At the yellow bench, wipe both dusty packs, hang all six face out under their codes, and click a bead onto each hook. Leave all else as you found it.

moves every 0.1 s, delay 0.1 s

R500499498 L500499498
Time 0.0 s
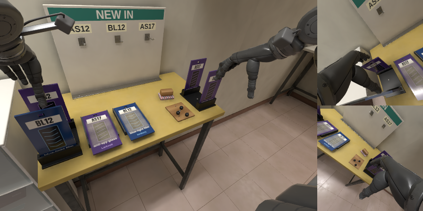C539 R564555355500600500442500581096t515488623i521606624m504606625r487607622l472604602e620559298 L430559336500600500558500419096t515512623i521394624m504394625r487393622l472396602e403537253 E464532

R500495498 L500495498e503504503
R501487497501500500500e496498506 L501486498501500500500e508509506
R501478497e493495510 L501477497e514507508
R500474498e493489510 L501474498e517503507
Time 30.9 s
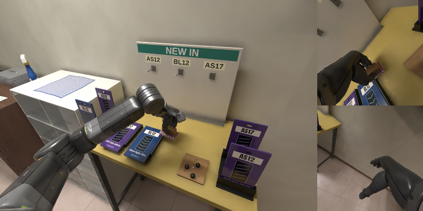C533 R645559242500600500543500590096t515488623i521606624m504606625r487607622l472604602e625569171 L511606371492600505436499423019t514471624i521437625m504438625r488441620l473439609e427586325 E526529

L549500488501505500500
L549500488500505499500
L546503489500505499500e537498504
L542507490501505500500
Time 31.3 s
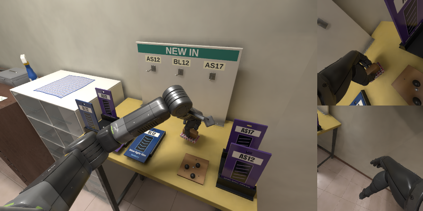C533 R645559242500600500543500590096t515488623i521606624m504606625r487607622l472604602e625569171 L532606366492600506430499428019t514471624i520437625m504438625r488441620l473439609e445587328 E526529

L528514493501503500500
L512521496
L500521499
L498515499
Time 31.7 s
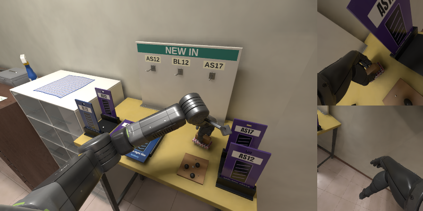C533 R645558242500600500543500590096t515488623i521606624m504606625r487607622l472604602e624569171 L541613364492599507428499431019t514471624i520437625m504438625r488441620l473439609e454588328 E526529

L499507500500500499500
hold
hold
hold
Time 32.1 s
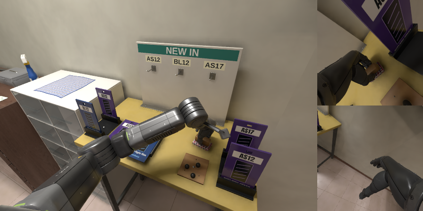C533 R645558242500600501543500590096t515488623i521606624m504606625r487607622l472604602e625569171 L542615364493599507428500431019t514471624i520437625m504438625r488441621l473439609e454590327 E526529

L499500501500500500500
hold
hold
L499500500
hold
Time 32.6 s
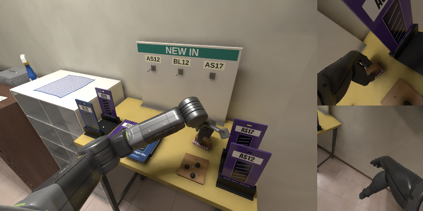C533 R645558242500600500543500590096t515488623i521606624m504606625r487607622l472604602e625569171 L542615364493599508428500431019t514471624i520437625m504438625r488441621l473439609e454590327 E526529

L499499500
Lt503475492i500516494m501504499r501505498
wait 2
Lt502477493i499514495m500503499r500504498
Lt501490497i499506498m500501499r500502499
Lt500500499i500499500m500499500r500499500
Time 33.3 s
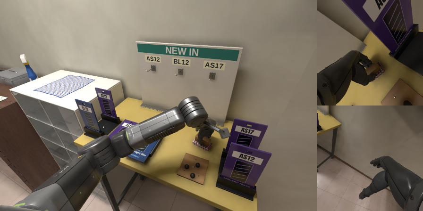C533 R645558242500600500543500590096t515488623i521606624m504606625r487607622l472604602e624569171 L542615364493599507428500431019t514472624i521437625m504438625r488441621l473439609e454589327 E526529

Lt500501500m500499500l500499500
Lt500501500i500499500m500498500r500498500l500498500
Lt500501500i500498500m500498500r500498500l500497500
Lt500502500i500497500m500496500r500496500l500495500
Lt500508500i500490500m500490500r500488500l500488500
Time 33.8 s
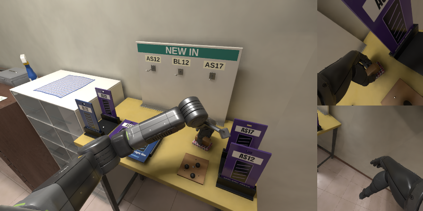C533 R645558242500600500543500590096t515488623i521606624m504606625r487607622l472604602e624569171 L542615364493599507428500431025t514475624i521434626m504436625r488438621l473437609e454589327 E526529

Lt501513500i500486500m500486500r500486501l499484501
Lt501516500i500483500m500483500r500484501l499480500
Lt501516500i500484500m500482500r500482501l501484499
Lt500517500i500483500m500482500r500480500l501486497
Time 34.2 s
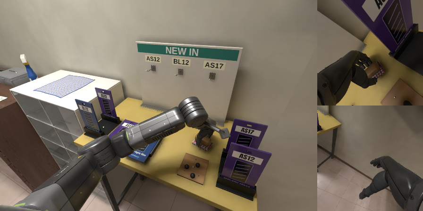C533 R645558242500600500543500590096t515488623i521606624m504606625r487607622l472604602e624569171 L542615364493599507428500431052t515487624i521420626m504421625r488423622l472419610e454590327 E526529

Lt500517500i500483500m500482500r500482499l501487496
Lt500515498i500488499m500484500r500484499l500488495
Li500491498m500490500r500489500l499490495
Lt500504499
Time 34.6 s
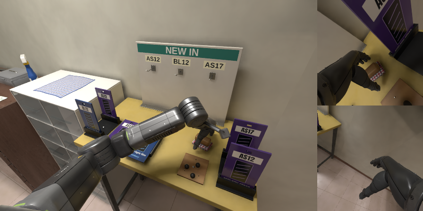C533 R645558242500600500543500590096t515488623i521606624m504606625r487607622l472604602e624569171 L542615364493599507428500431095t515508624i521398625m504398625r488399622l473401605e454590327 E526529

Lr500498500
hold
hold
hold
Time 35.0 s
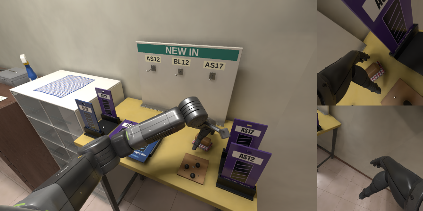C533 R645558242500600500543500590096t515488623i521606624m504606625r487607622l472604602e624569171 L542615364493599507428500431096t515512623i521394624m504394625r488393622l472396602e454590327 E526529

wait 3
L499496499
L498492499
L496481498
L493470498500499499500
L485471498500495495500
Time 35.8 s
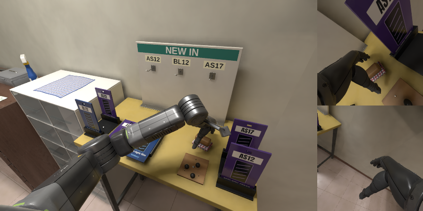C533 R645558242500600500543500590096t515488623i521606624m504606625r487607622l472604602e624569171 L541611364493599507428500431096t515512623i521394624m504394625r488393622l472396602e453588328 E526529

L474482497501491490500
L465493496502488486500
L462495495502487485500
L462496494502487485500
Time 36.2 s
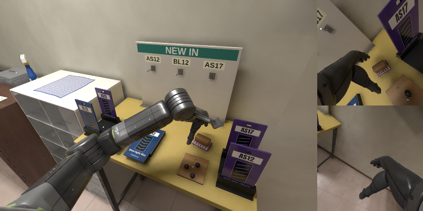C533 R645558242500600500543500590096t515488623i521606624m504606625r487607622l472604602e624569171 L534604363502600508434508425096t515512623i521394624m504394625r488393622l472396602e443589327 E526529

L464496494502487486500
L463497494502487486500
L463497495502487486500
L463498495502487486500e456504477
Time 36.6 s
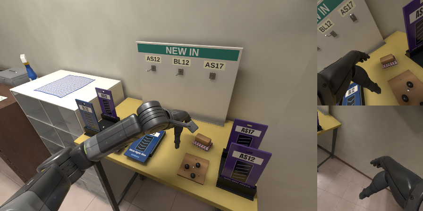C533 R645558242500600500543500590096t515488623i521606624m504606625r487607622l472604602e625569171 L520602361521597514453523415096t515512623i521394624m504394625r488393622l472396602e425595320 E526529

L464498495502488485500
L463498495502487485500
L463498495502487486500
L464497495502487486500
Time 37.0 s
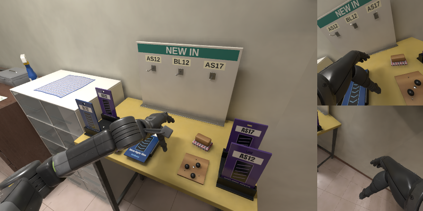C533 R645558242500600500543500590096t515488623i521606624m504606625r487607622l472604602e625569171 L504600359540589524479534409096t515512623i521394624m504394625r488393622l472396602e408597309 E526529

L465497495502487486500
L464498495502487486500
L464499494502487485500
L465499494502488485500
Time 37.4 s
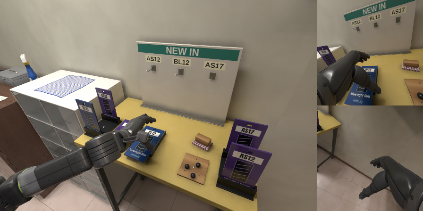C533 R645558242500600500543500590096t515488623i521606624m504606625r487607622l472604602e625569171 L490599357551578535504539408096t515512623i521394624m504394625r488393622l472396602e393594296 E526529

L466499495502488486500
L466499495502487486500
L465499495502486485500e492516454
L465499496502487486500
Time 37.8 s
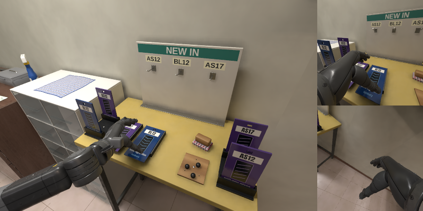C533 R645558242500600501543500590096t515488623i521606624m504606625r487607622l472604602e625569171 L476597355560565548528539412096t515512623i521394624m504394625r488393622l472396602e383593279 E526529

L466498498502487486500
R500499501 L466498500502487486500
L467498503502486485500e512523462
L463497507502486485500e512518467
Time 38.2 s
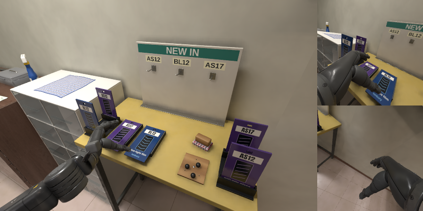C533 R645558242500600501543500590096t515488623i521606624m504606625r487607622l472604602e625569171 L463596354561552559549534420096t515512623i521394624m504394625r488393622l472396602e384602260 E526529

L458495511502487486500e511514473
L456494516502487486500e509511482
L456493520502487485500e510511491
L457492523503487485500e511512499
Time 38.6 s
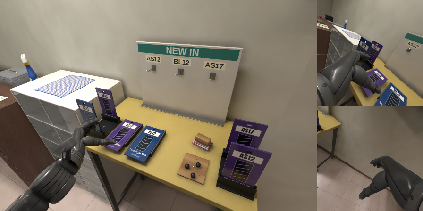C533 R645558242500600501543500590096t515488623i521606624m504606625r487607622l472604602e625569171 L447593357558537572569524432096t515512623i521394624m504394625r488393622l472396602e388608249 E526529

L457492524502487485500
L457491524502487486500
L458491524502487486500e510510514
L469494517502490490500e506507511
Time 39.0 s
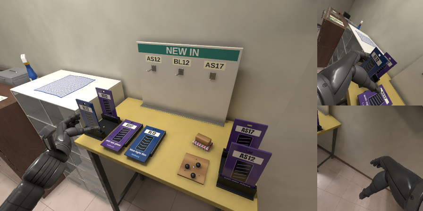C533 R646558242500600500543500590096t515488623i521606624m504606625r487607622l472604602e625569171 L429590367551523583584509446096t515512623i521394624m504394625r488393622l472396602e393613251 E526529

L486497508e503503506
L497499502500499499500
L501499501
hold
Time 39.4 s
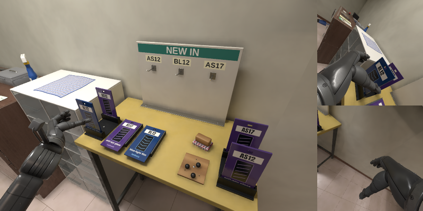C533 R645558242500600500543500590096t515488623i521606624m504606625r487607622l472604602e625569171 L418587372543516589590500456096t515512623i521394624m504394625r488393622l472396602e394614253 E526529

L506499511
L513496524500499500500
L515496528e505501534
L512498523
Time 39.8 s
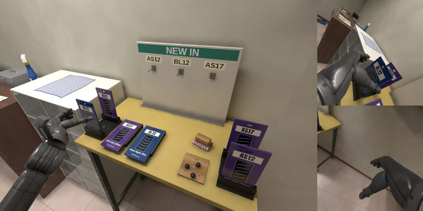C533 R646558242500600501543499590096t515488623i521606624m504606625r487607622l472604602e625569172 L420587377543516589590500456096t515512623i521394624m504394625r488393622l472396602e396615259 E526529

L506500513
L502500505
hold
hold
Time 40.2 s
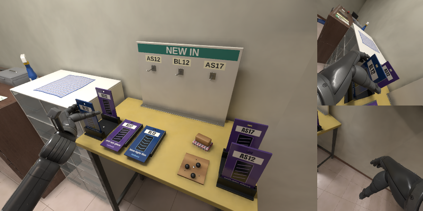C533 R645558242500600500543500590096t515488623i521606624m504606625r487607622l472604602e625569171 L424586383543516589590500457096t515512623i521394624m504394625r488393622l472396602e397615266 E526529

hold
hold
hold
L500501502
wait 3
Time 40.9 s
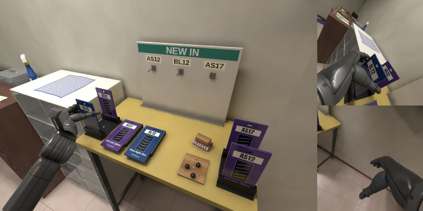C533 R645558242500600500543500590096t515488623i521606624m504606625r487607622l472604602e625569171 L424586383543516589590500457096t515512623i521394624m504394625r488393622l472396602e397615266 E526529

Lt500496501i500508501m500504500r500504500l500503502
Lt500495501i500509501m500505500r500505500
Li500508501m500505500r500505500
Lt500493501i500506501m500505500r500505500l501503502
Lt500493500i500506500m500505500r500505500l501504502
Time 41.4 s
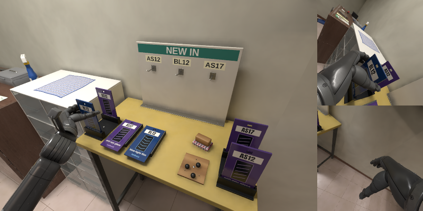C533 R645558242500600500543500590096t515488623i521606624m504606625r487607622l472604602e625569171 L424586383543516589590500457092t515508624i521403625m504399625r488399622l472398604e397615266 E526529

Lt500499500i500501500m500505500r500505500
Lm500505500r500505500l500502501
Lm500505500r500505500l500503501
Lt500496501i500502500m499500500r499500500l500504502
Lt500487502i500506501m500501500r500501500l500505502
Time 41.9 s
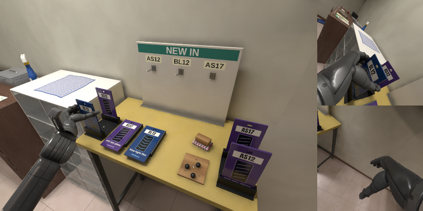C533 R645558242500600500543500590096t515488623i521606624m504606625r487607622l472604602e625569171 L424586383543516589590500457088t515508624i521404625m504405625r488405621l472403606e397615266 E526529

Lt500479502i499509501m500503500r500502500
Lt500475502i499512501m500506500r501504500
Lt500477502
Lt500478501i500513501m500507500r500505501
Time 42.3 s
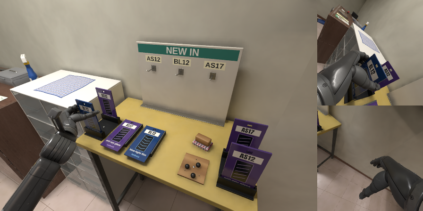C533 R645558242500600500543500590096t515488623i521606624m504606625r487607622l472604602e625569171 L424586383543516589590500457084t516504624i521405625m504405625r488404621l472408608e397615266 E526529

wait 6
L500497501
L500487501
L503476501
L510468502499500500500e490484523
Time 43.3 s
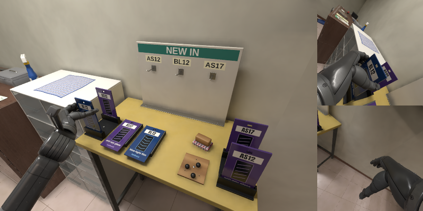C533 R645558242500600500543500590096t515488623i521606624m504606625r487607622l472604602e625569171 L424583383543516589590500457084t515504624i521405625m504405625r487404622l472408608e396614267 E526529

L521467503497500501500e492480533
L538477506496500502500e501483541
L551488507495500502500e513488547
L556494508494500502500e522492549
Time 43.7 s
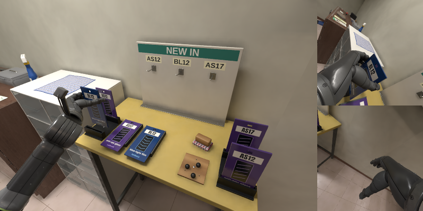C533 R646558242500600501543499590096t515488623i521606624m504606625r487607622l472604602e625569171 L435572385542520588590500457084t515504624i521405625m504405625r487404622l472408608e394608280 E526529

L556494508494500503500
L556494508494501503500
L556494508494501503500t499478501r501504500
L557493508495501503500e552498539
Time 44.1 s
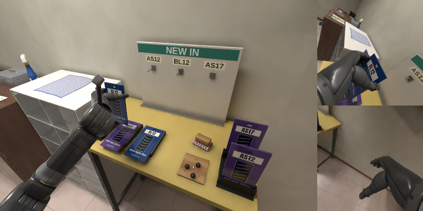C533 R645558242500600500543500590096t515488623i521606624m504606625r487607622l472604602e625569171 L458571387541529586590500457084t515504624i521405625m504405625r487404622l472408608e407606300 E526529

L557493507495501503500e554495535
L556494507494501502500e554492530
L556494507494501502500e555489526
L556493507495500503500e555487522
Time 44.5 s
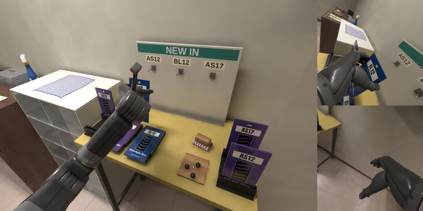C533 R645558242500600500543500590096t515488623i521606624m504606625r487607622l472604602e625569171 L482568390540538583590500457084t515504624i521405625m504405625r488404621l472408608e429604315 E526529

L555493507495500503500e555485518
L554494508495500502500e553482513
L550494511495501502500e548481510
L535496516e533483507
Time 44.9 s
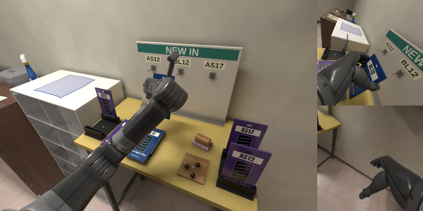C533 R645558242500600500543500590096t515488623i521606624m504606625r487607622l472604602e625569171 L506566393538545580590500457084t515504624i521405625m504405625r488404621l472408608e452598323 E526529

L519498519
L506499513500500499500
hold
hold
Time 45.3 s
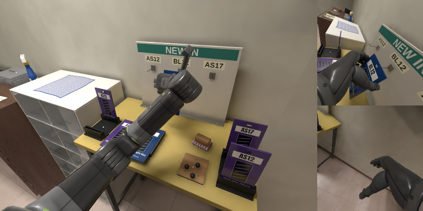C533 R645558242500600500543500590096t515488623i521606624m504606625r487607622l472604602e624569171 L513566399538547579590500457084t515504624i521405625m504405625r488404621l472408608e462593325 E526529

hold
L498499500500500500500
hold
L500500505
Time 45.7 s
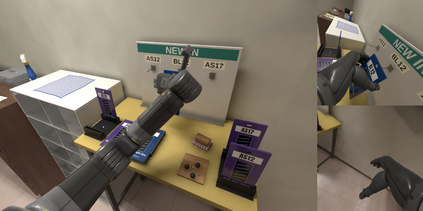C533 R645558242500600500543500590096t515488623i521606624m504606625r487607622l472604602e625569171 L513566399538547579590500456084t515504624i521405625m504405625r488404621l472408608e462593325 E526529

L502502511499500501500
L503504513
L503504511
L503505508501500499500
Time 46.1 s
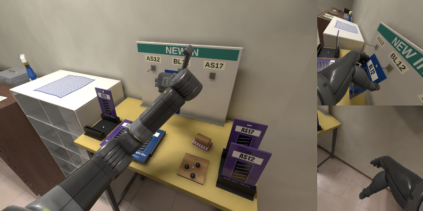C533 R645558242500600500543500590096t515488623i521606624m504606625r487607622l472604602e624569171 L514567404538548579590501456084t515504624i521405625m504405625r488404621l472408608e463592325 E526529

L502505507
L502506508503500498500t501479502r500505501
L503505508505500497500
L504505510508500496500
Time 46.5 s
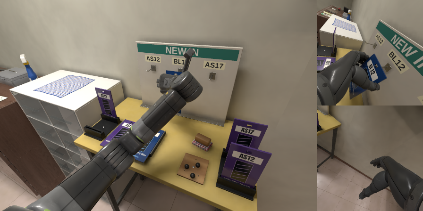C533 R645558242500600500543500590096t515488623i521606624m504606625r487607622l472604602e624569171 L516569407539546580590500456084t515504624i521405625m504405625r488404621l472408608e464592325 E526529

L505502512510500496500
L506501514511500495500t500478501m501505500r500503500
L507501515511500495500
L506502514510500495500e501500500
